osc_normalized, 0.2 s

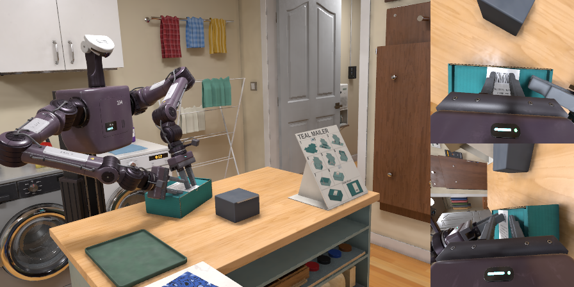R 509 -114 953, 37 85 -37, 0 -40 -92, 31. L 514 -47 941, 35 -2 -94, -6 -100 0, 30. Base. Camera 1214 -1204 1366, -44 88 -20, 90 44 -5

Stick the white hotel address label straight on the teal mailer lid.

[0.000, 0.003, 0.000, 0.000, 0.000, 0.000, 0.42, -0.053, 0.013, 0.000, -0.011, -0.001, 0.021, 0.46, 0.000, 0.000, 0.000]
